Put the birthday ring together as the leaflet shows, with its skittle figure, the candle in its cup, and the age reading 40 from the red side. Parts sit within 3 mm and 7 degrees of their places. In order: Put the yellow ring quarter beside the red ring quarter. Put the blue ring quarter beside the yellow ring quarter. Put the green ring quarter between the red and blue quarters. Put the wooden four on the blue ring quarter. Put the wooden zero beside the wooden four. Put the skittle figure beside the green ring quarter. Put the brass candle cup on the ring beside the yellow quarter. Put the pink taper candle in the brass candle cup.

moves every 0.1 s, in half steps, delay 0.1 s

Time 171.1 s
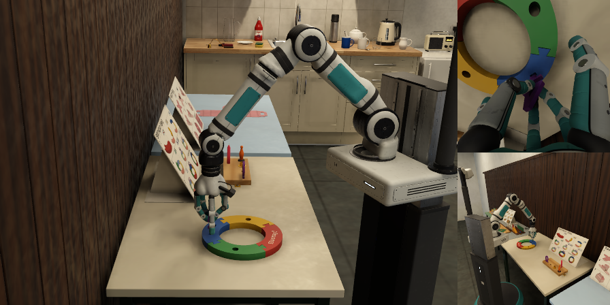C520 R490699638500600500403500524004t500490646i589471645m506509646r494508647l410471645e559562650

hold
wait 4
R500508500503500500500
R498514499504498501500
R500514497504498501500
R500508500
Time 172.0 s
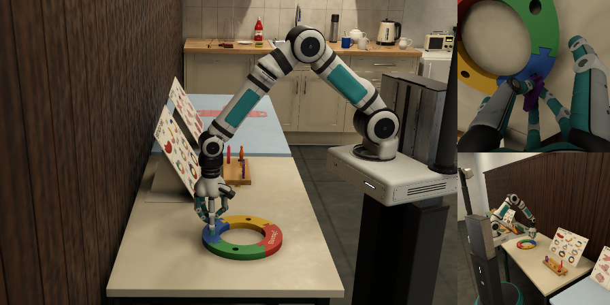C520 R490701638500600502403500523004t500490646i589471645m506509646r494508647l410471645e558563649

R502506501
R503506502
R503504502
hold
hold
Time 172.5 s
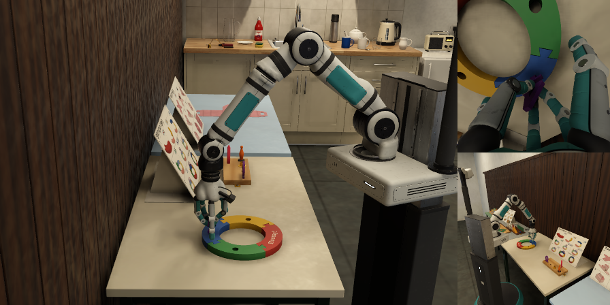C520 R490703638500600503403499523004t500490646i589471645m506509646r494508647l410471645e557564648

R502508501
R502516501
R502516501r510482486
R502510501
hold
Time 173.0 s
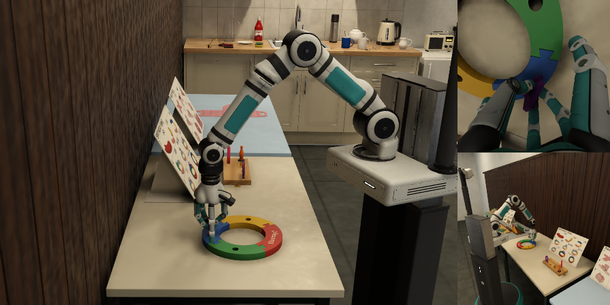C520 R490706638500600503403499523004t500490646i589471645m506509646r494508647l410471645e556566648

hold
R502500501t500515490m493489492r508487491
Rt500505497m498496498r503495497
Rt500499500m500501500r500501500
R502498501
Rm500501500r500500499
R502494501t500500499m501500499r500500499
R502476501t500497499i503499499m502502499r498502499l497499499
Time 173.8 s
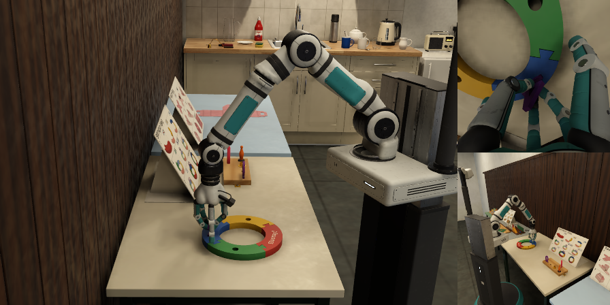C520 R490706638500600503403499523009t500488647i589471645m507510647r493510647l410471645e556566648

R502454504t500493500i510497495m504505500r496505500l490497495
R506426516t500489500i513496492m505508500r494508500l487496492
R510410534499498504500t500490501i513496492m506508501r494509501l487496492
R520424573500496514500i511496492l489496491
R534452609498496523500i508497494l490497492
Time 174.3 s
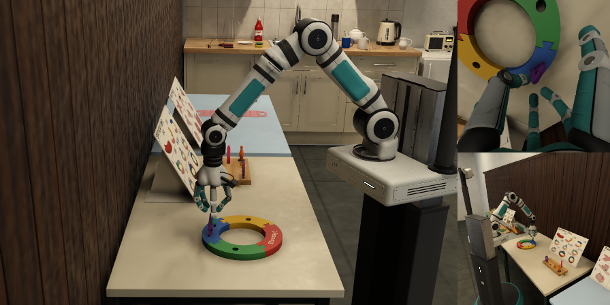C520 R491690642497600502403496522030t500476647i603467637m513518646r487518647l396467637e564558651

R540474628501494530500i507498495r499501500
R541484633506494533500i505499496l496498496
R540488631511492530500i504499497l498499498
R540490631514492525500
R538492631515492513500i503499497
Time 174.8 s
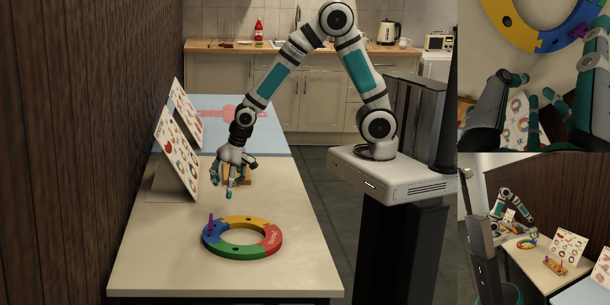C520 R501684676471595506406470515034t500475647i611464631m515520647r486520647l388463630e582546664

R534492633515494503500i501499498
R530492635516494499500
R530494635513494495500i502499498
R531494637509494487500
R531496637503492478500
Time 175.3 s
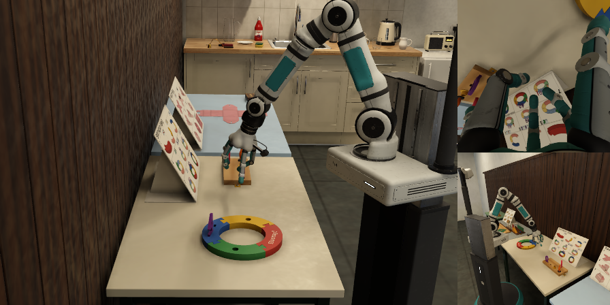C520 R510682711469594514405468505034t500475647i610464631m515520647r485520647l387463629e588544674

R529498637495492469500i501500499
R527502636488494465500
R526506630486496468500
R523510621485496472500i502500498
R520520597488496482500i503499497
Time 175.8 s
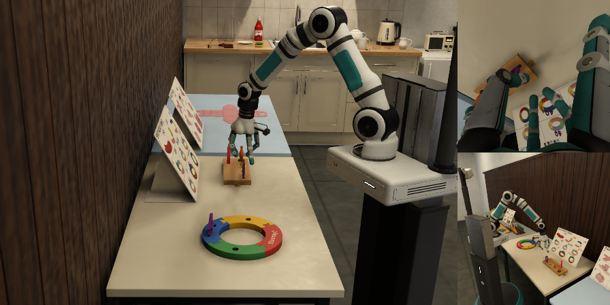C520 R519683746493600504400493500034t500475647i611464631m515520647r485520647l387463629e582552691

R517530570494498491500
R509532536
R503526510501500498500
R501516498
hold
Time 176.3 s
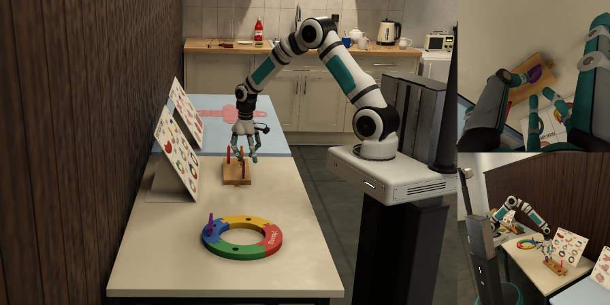C520 R521690759500600500400500499034t500475647i612464630m515520647r485520647l387463629e577562704

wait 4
R502498497
hold
hold
hold
R502516497t500504500i501500499m497497500r502497500
R502532497t500506500m497496500r503496500
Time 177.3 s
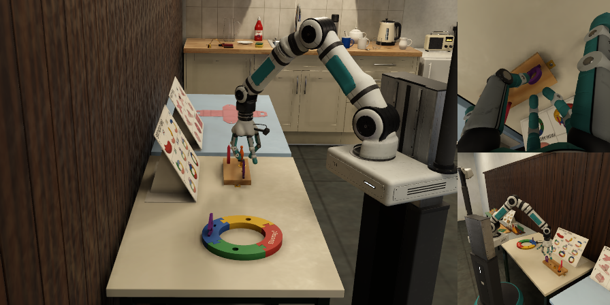C520 R521690759500600500400500499034t500475647i612464630m515520647r485520647l387463629e577562704

R502534497t500506500m496496500r503495500
R501522498t500503499m498498499r502498499
R501510498t500509495i500500499m495493496r505493496l503501503
R501502498t500502499i502499498m499499499r501499499l501500500
Rt500505498i501499499m497496498r503496498l502501502
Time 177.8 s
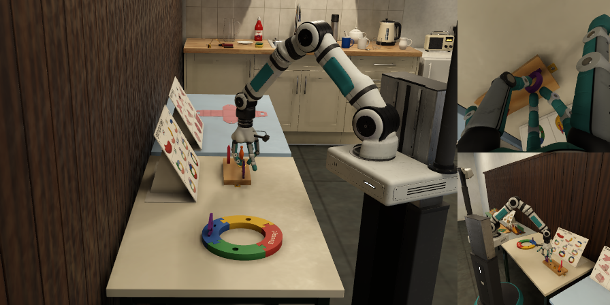C520 R521697758500600500400500499019t500483645i610464632m510515646r490515646l388463629e574565706

Rt500508496i499500501m495493496r505493496l505502504
Rt500497502i503499497m502502502r499502502l498499498
Rm503503503r498503503
R503500500t500501500i502500498m499499500r501499500l498499499
Rt500513493i498501501m493490494r507491494l504502504
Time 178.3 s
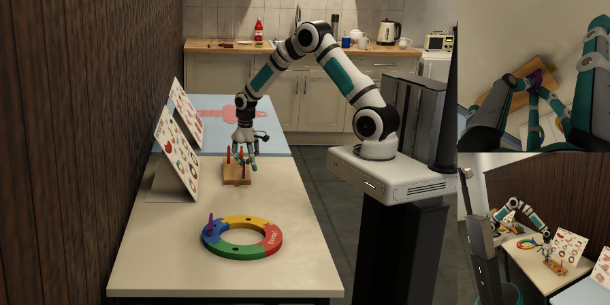C520 R521697758500600500400500499015t500485645i610464631m509513646r491513646l389464630e574565706

R501498498t500499501i502499498m500500501r500500501l499500499
Rt500496503m502503502r498502502
Rt500504498i503499497m498497498r502497498l501500500
Rt500515491i499501501m492489492r508489492l506502505
Rt500518488i495502504m490486490r510486490
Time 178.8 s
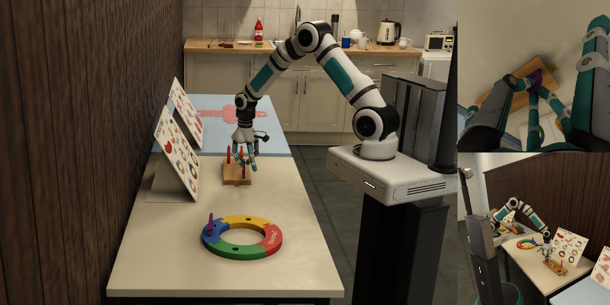C520 R521697758500600500400500499011t500487645i610464632m508511645r492511645l389464630e574565706

Rt500515490i495502504l506502505
Ri495501503r508489492l506502505
Ri498501501m492489492l506502504
Rl506502504
R501486498i502499499l506502504
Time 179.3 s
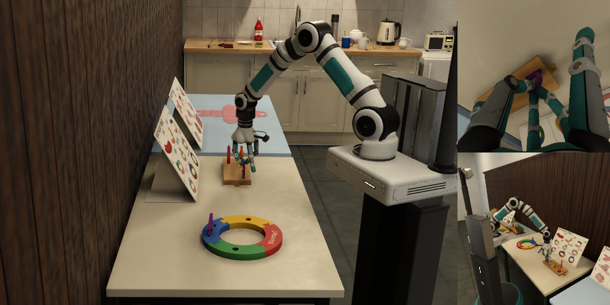C520 R521698758500600500400500499005t500490644i598468641m506509644r494509644l398467638e574565706

R502472497l507502504
R502460497l507502504
R500456490l506502503
R490452462500502500500l505502502
R483452427500504500500
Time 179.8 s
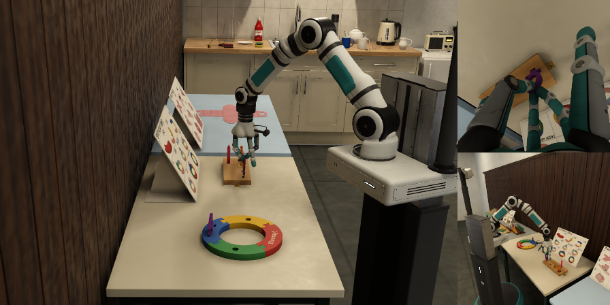C520 R521690758500600500400500499005t500490644i600467640m506509644r494509644l408470644e577561703

R475460397500506500500
R470470382500508500500
R469478376498508499500
R471484375498508499500
R473492371500510500500
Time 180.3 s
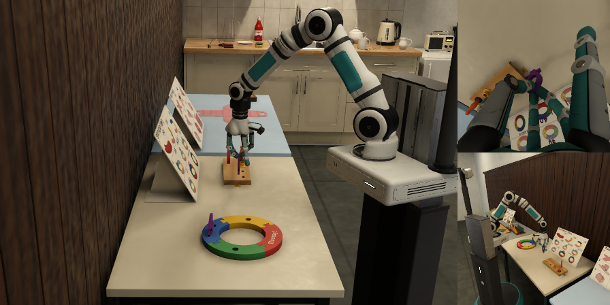C520 R514681732500600500400500505005t500490644i600467640m506509644r494509644l411471645e579552688

R473496371499510502500
R473498371497510500500
R472500373497510500500
R469500373499510502500
R469502373499508502500
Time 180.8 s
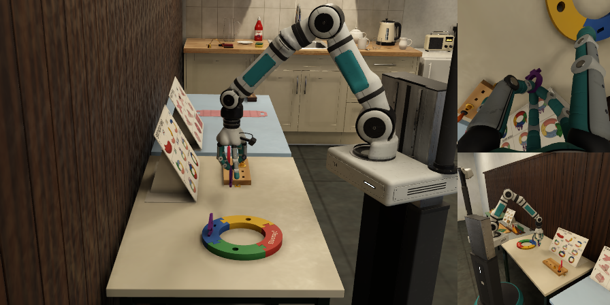C520 R506680697500600501401500514005t500490644i600467640m506509644r494509644l411471645e578549674

R469504373498508499500
R469506376498508499500
R471512385497506500500
R474518394497504500500
R480528417499504502500
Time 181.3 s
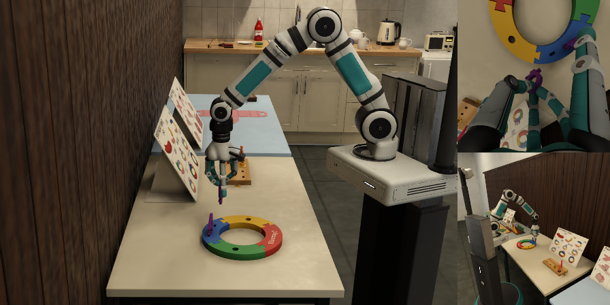C520 R497682664500600501402500521005t500490644i600467640m506509644r494509644l411471645e572551662

R486536444
R493534475
R499528494
hold
R503504502
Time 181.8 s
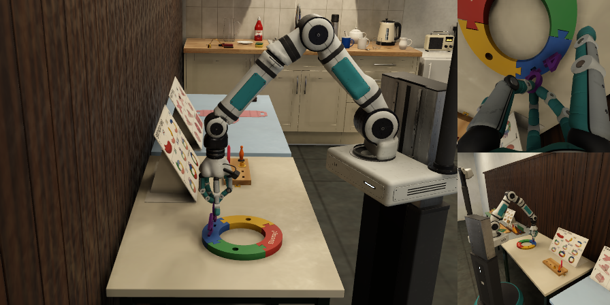C520 R494690651500600501403500523005t500490644i600467640m506509644r494509644l411471645e566556656

hold
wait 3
R500498503
hold
R500498503
hold
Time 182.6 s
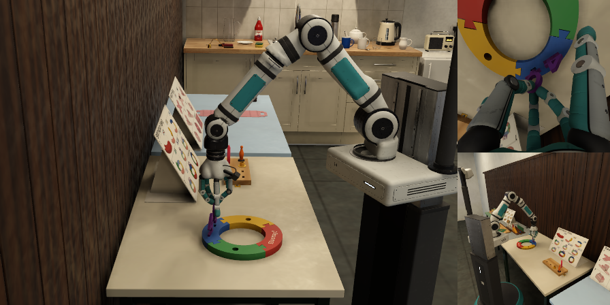C520 R494691651500600500403500523005t500490644i600467640m506509644r494509644l411471645e565556656

Rt500514491i499500500m491488491r507488492
hold
Ri498501501
Ri496502503
Ri495502503
hold
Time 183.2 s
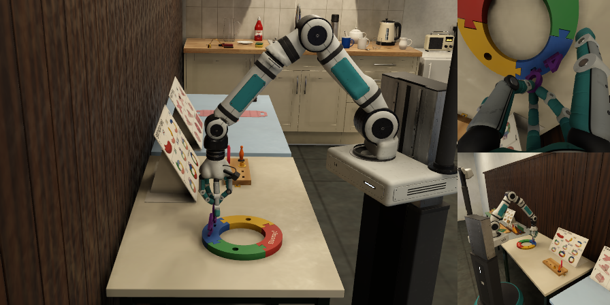C520 R494691651500600500403500523005t500490644i597468641m506509644r493508644l411471645e565556656

Ri499500500
Ri499500500
Ri498501501
R502502501
R500510500501498498500i497501501
R500514500503496500500
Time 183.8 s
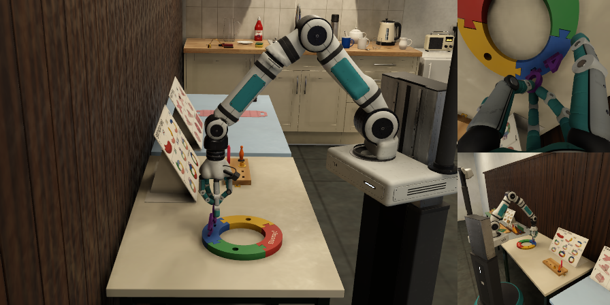C520 R494692651500600500403500523005t500490644i592470644m506508644r493508644l411471645e565556656

R500510500
R502506501
R502506501
R502506501
hold
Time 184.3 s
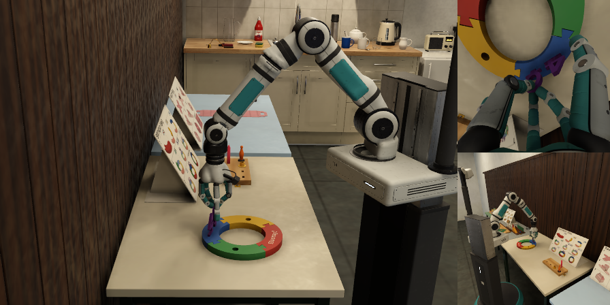C520 R493695651500600502402500521005t500490644i590471645m506508644r493508644l411471645e563558656

R502500501
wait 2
R502506501
R502514501
R502516501
R502512501
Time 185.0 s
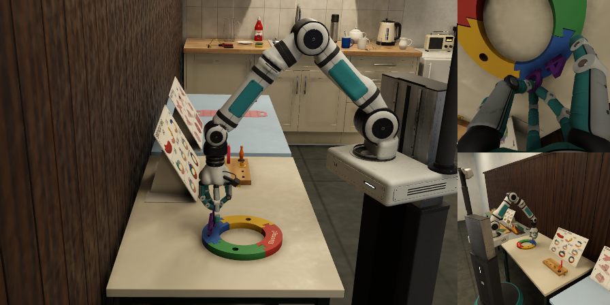C520 R493697651500600502402500521005t500490644i590471645m506508644r493508644l411471645e562559656

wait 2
Rt500511493i499500500m494491494r506491494
R502500501t500504498i499500500m498497498r502497498
Rt500499500i501500500m500501500r500501500
R502500501i501500500
R502498501t500499500m500500499r499500500
R502494501m500500499r499500500
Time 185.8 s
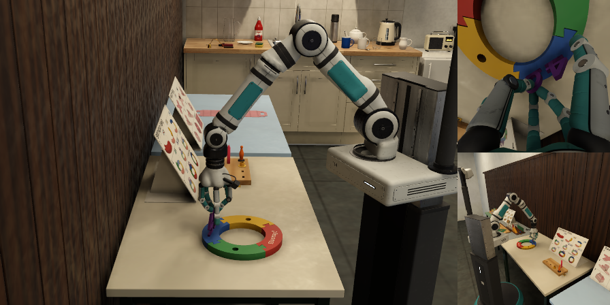C520 R493698651500600502402500521008t500488644i590471644m507510645r493510645l411471645e561560656

R502476501t500497500i503499499m502502500r498503500l497499499
R503456510t500491500i509497495m505506501r495507500l490497495
R512444542499502504500t500486501i513496492m507510502r493511501l487496492
R520444580499506509500t500486502i513496492m509512502r492512502l487496492
R527456612500508517500i512496491r494509502l489496492
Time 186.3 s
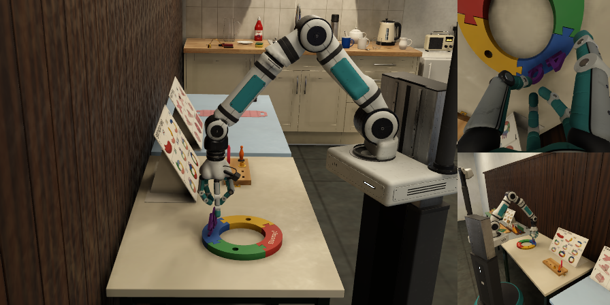C520 R494690655499600502402499522024t500479645i598468641m511515645r488516645l403469641e567555657

R531472627504508522500t500495501i509497492m504506501l492497494
R535484632506510526500i504499496l493497494
R538488631509512529500i505498495
R539488632512512525500m501501500l496499497
R538488631514514522500
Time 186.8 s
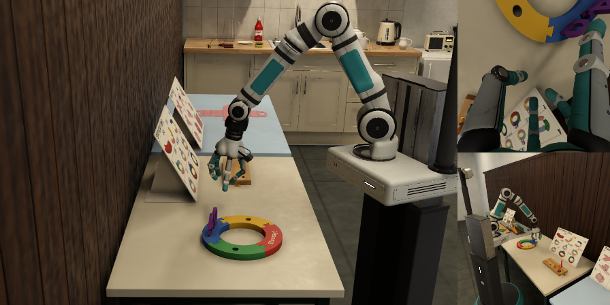C520 R502683687479598505407478530045t500469647i607465634m517524646r482524647l390464631e582546669

R537490633513514516500
R537490633512514511500
R535490634511516505500
R534490633509518501500i502499498
R533492635507516500500
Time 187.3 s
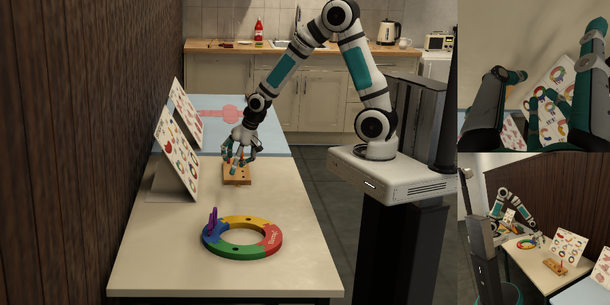C520 R512680722467593519415463538045t500469647i608465633m518525646r482524647l387463629e589544678

R530494635506516499500
R527496636502516494500
R521498637495516487500
R516500638488514479500
R510504636482512477500
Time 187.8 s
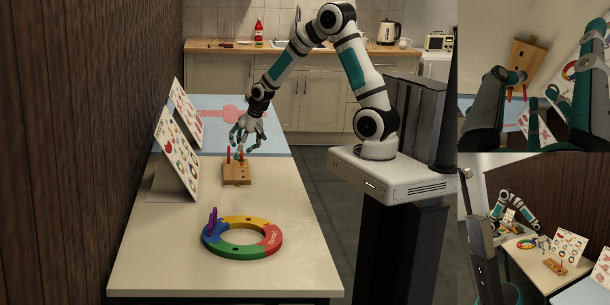C520 R519679758475594524420466549045t500469647i608465634m518525646r482524647l387463629e588550692

R506508624480510479500
R502512609481508482500
R500514598483506483500
R498520587488506486500
R495526580490506490500
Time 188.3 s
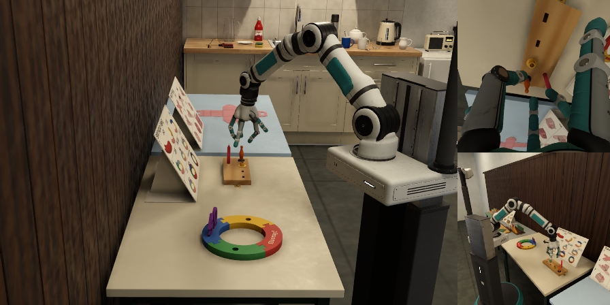C520 R522682790494600507421491560045t500469647i608465634m518525646r482524647l387464629e579569715

R495536567492504494500
R497552547495502497500
R498556523498502499500
R500544507
R500524500
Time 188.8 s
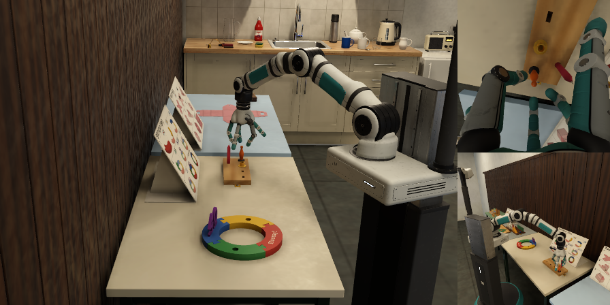C520 R521694805500600499422501563045t500469647i608465634m518525646r482524647l387464629e574591728

R501510498
R501502498
hold
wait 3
R501496496
hold
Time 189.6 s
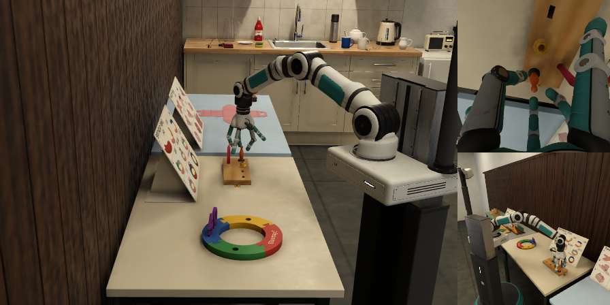C520 R521697805500600500423500563045t500469647i608465634m518525646r482524647l387464629e574593728

hold
hold
R501512498t500503500i505499495m498498500r502497500
R501524498t500505500m497496500r503496500
R501532498t500505500r503496500
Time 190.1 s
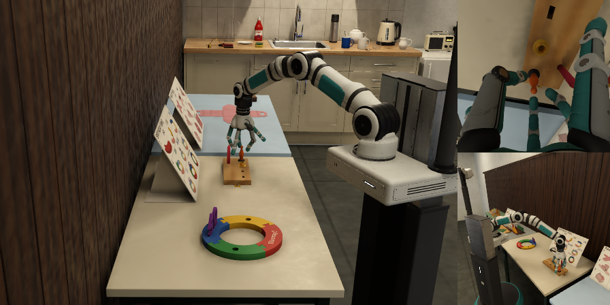C520 R521699805500600500423500563043t500471647i608465633m518524647r483523647l387464629e574593728

R501530498t500505500m497496500r503497500
R502526497t500503499m499498499r502498499
R501516498t500509496i502499498m495493497r505493496l502501502
Rt500501500i505498496m500499500r500499500l500500499
Rt500503499i503499497m498497499r502497499l501500501
